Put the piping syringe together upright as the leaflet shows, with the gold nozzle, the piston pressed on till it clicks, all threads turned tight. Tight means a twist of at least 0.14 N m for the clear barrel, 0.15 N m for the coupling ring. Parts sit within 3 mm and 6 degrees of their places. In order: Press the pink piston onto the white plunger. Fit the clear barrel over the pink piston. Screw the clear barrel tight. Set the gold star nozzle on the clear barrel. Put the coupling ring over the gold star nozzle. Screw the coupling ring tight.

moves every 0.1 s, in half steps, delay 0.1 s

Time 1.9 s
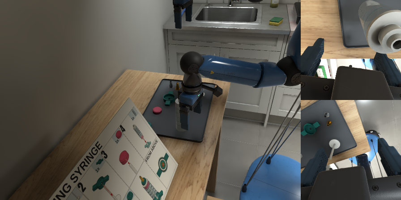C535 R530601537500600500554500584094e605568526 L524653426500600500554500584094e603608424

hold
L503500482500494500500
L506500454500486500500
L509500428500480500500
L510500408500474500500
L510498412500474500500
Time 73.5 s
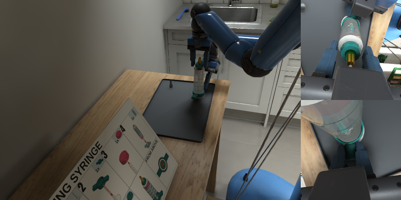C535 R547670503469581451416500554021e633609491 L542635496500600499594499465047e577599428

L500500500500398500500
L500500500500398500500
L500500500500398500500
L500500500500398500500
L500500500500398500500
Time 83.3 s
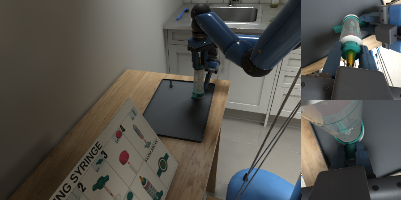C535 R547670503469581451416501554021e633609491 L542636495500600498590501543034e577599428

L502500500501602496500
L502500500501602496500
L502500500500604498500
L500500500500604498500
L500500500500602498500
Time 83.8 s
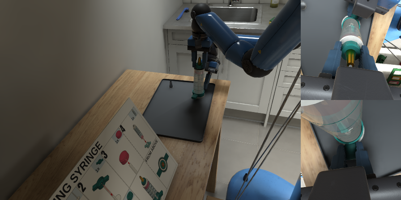C535 R547670503469581451416500554021e633609491 L542636496500600499586500449034e577599427

L500500500500602498500
L500500500500602498500
L500500500500602498500
L500498500500600498500
L500498500500586500500
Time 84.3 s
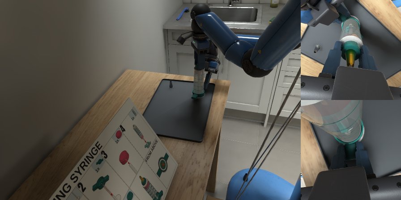C535 R547670503469581451416500554021e633609491 L542636496500600499507499400034e577599427

L500500500500570500500
L500500500500558500500
L500500500500546500504
L500500500500528498500
hold
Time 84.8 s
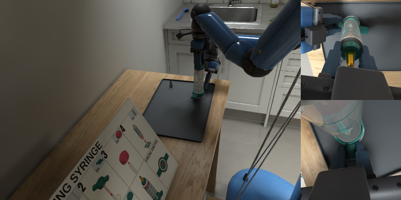C535 R547670503468581451416500555021e633609491 L542636496500600499448499415035e577599428

L500500500500502500504
hold
hold
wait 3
L500500500500500500490
hold
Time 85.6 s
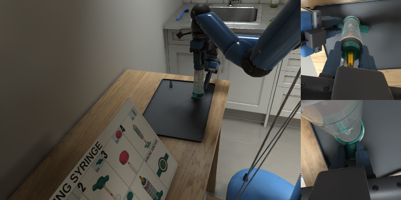C535 R547670503469581451416500554021e633609491 L542636496500600499444499417033e577599428

L500500500500510500500
L500500500500528500500
L500500500500540500500
L500500500500540500500
L500500502500530498500
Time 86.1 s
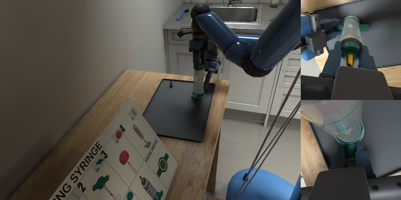C535 R547670503468581452417500556021e634609491 L542636495500600499432499426033e577599428

hold
L500500502502508500500
L500500500502506500500
hold
R500502500500494500513 L500500500500506500513
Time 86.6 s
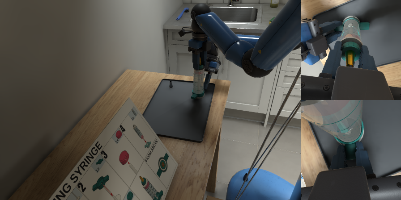C535 R547670503468581452417500556021e634609491 L542636496500600499425499434034e577599427

hold
hold
hold
hold
hold
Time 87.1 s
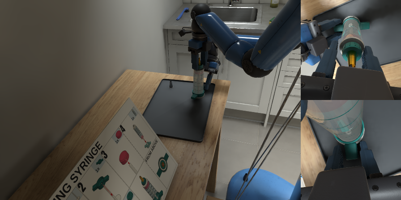C535 R547671503469581451416501555034e633609491 L542636496500600499423499436047e577599427

R507490506 L500484502506500501500
R520474518 L499460504516500508500
R542464521 L508450494522496510500
R570464516 L523454475522488510500
R586468511 L538476454516484504500
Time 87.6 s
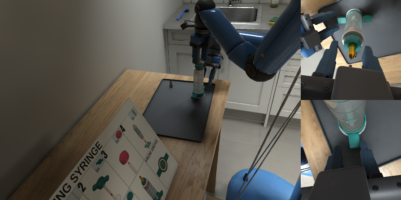C535 R554665507469581451416500554034e635609490 L543628495495599511425503434047e579601424

R589472508 L554508435505482497500
R579476506 L559532428497480495500
R559484505 L557540428495482495500
R534490503 L549536438497484495500
R514496501 L536528455499488496500
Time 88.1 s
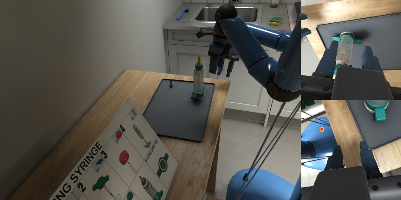C535 R574659509468581451416500554034e645608479 L558633477494599513437507423047e589608405

L521518472500492498500
R500502500500500500500
hold
hold
L500500500
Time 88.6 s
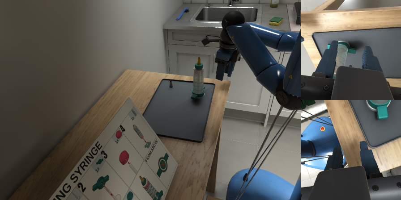C535 R575658509469581451416500554034e646608478 L562636472494599513441507420047e593609396

hold
hold
hold
hold
hold
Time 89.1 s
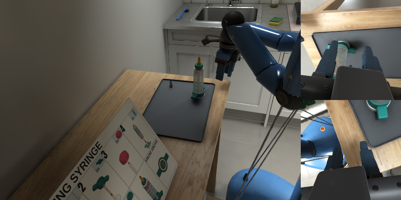C535 R575658509469581451416500554034e646608478 L562636472494599513441507420047e593609396

hold
hold
hold
hold
hold
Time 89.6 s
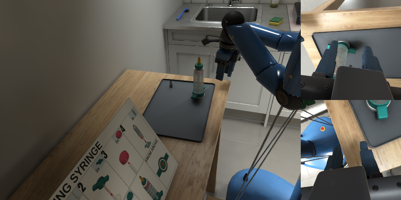C535 R575658509469581451416500554034e646608478 L562636472494599513441507420047e593609396

done
